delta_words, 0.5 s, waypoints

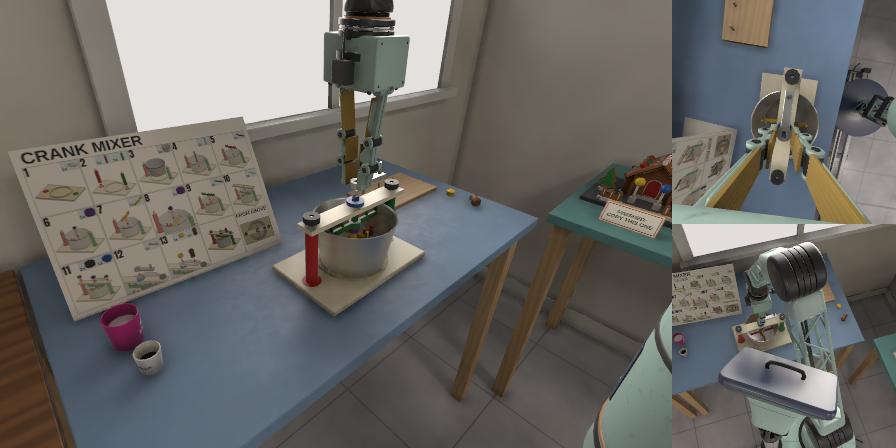R 49 277 662, 0 100 0, 70 0 -71, 26. Base. Camera 488, 2 51 86, 100 -3 0

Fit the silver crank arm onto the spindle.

R left 1 down 7 near 2 tipaway 0 close 10 B500500500
